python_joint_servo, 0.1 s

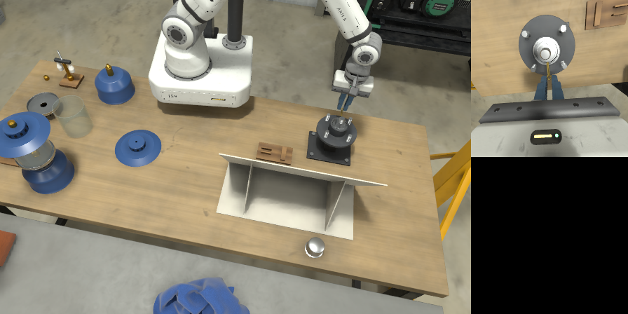R joints -74 34 102 0 43 -95, 205 519 167, 0 0 -100, -18 -98 0, 9. Torso joints 614. Base. Camera 988 190 989, -56 0 -83, -6 100 4
arm.servo_j([-1.299, 0.599, 1.786, -0.004, 0.752, -1.662])
arm.gripper.move(0.009)
torso.move(0.614)
base.move(0.000, 0.000, 0.000)

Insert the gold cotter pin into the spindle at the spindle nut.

arm.servo_j([-1.289, 0.599, 1.784, -0.004, 0.755, -1.689])
arm.gripper.move(0.000)
